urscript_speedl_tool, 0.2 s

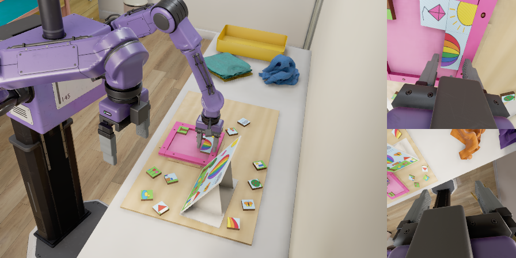R -104 526 606, 0 100 0, -53 0 -85, 94. L 118 943 1098, 0 100 -1, 96 0 -29, 51. Base. Camera 1781, 4 62 78, 100 -7 0

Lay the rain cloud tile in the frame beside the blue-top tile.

speedl(in_tool([0.000, 0.000, 0.000, 0.00, 0.00, 0.00]), a=5) # right
rq_move(0) # right
speedl(in_tool([0.036, 0.013, -0.056, 0.00, 0.00, 0.04]), a=5) # left
rq_move(116) # left
set_base([0.000, 0.000, 0.00])
